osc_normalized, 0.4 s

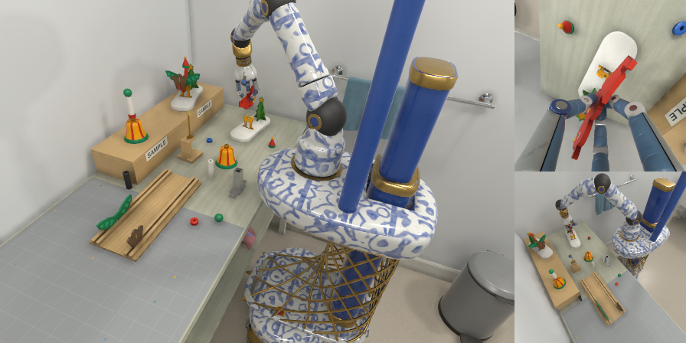R 430 -347 165, -11 -14 -98, 98 -18 -9, 3, tips 0 -13 147, 5 5 146, -7 5 146. Base. Camera -36 857 766, 25 -75 -61, -93 -36 6

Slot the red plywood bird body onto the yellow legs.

[0.000, -0.010, -0.096, 0.000, 0.000, 0.000, 1.00, 0.000, 0.000, 0.000, 0.000, 0.000, 0.000, 0.000, 0.000, 0.000, 0.000, 0.000, 0.000]
